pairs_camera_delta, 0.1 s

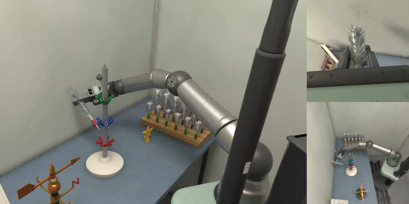R -362 -1 1224, -93 32 -20, -8 35 94, 31. Base. Camera 787, 8 -89 -45

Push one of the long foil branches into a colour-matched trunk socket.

position x=-12 y=+9 z=-2 rotation rx=+0.1 ry=+0.2 rz=+0.2 grip=-5
